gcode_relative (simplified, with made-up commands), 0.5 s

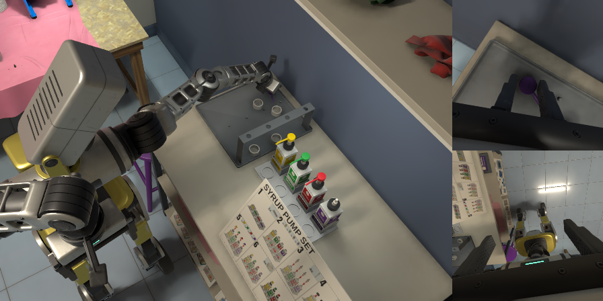R 340 -25 587, 0 0 -100, 0 -100 0, 110. L -84 854 30, -9 49 -87, 98 18 0, 33. Base. Camera 642 -20 1302, -40 36 -84, 62 78 4

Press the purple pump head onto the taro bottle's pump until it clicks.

T2 G91 G1 X1.9 Y-1.2 Z15.6 A0.0 B0.0 C0.0 S15.5
